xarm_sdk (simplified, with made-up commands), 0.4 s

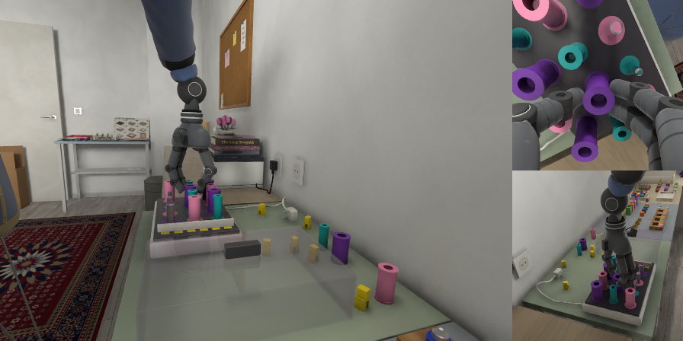R 627 23 108, -1 1 -100, -81 58 2, 30, tips 0 -28 176, 15 24 178, -15 25 178. Base. Camera 556 -750 301, 32 93 -18, 95 -32 4
arm.set_servo_cartesian([626.9, 23.2, 108.5, 179.0, -0.1, -125.6])
arm.set_gripper_position(167)
arm.move_thumb(0.0, -27.6, 176.3)
arm.move_index(15.2, 24.0, 178.1)
arm.move_middle(-15.2, 25.4, 177.8)
base.move(0.0, 0.0, 0.0)

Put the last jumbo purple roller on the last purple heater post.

arm.set_servo_cartesian([635.0, 14.5, 153.3, 179.1, -0.1, -125.6])
arm.set_gripper_position(223)
arm.move_thumb(0.0, -31.4, 176.3)
arm.move_index(15.2, 30.2, 178.1)
arm.move_middle(-15.2, 30.4, 177.8)
base.move(-0.2, 0.1, 0.0)
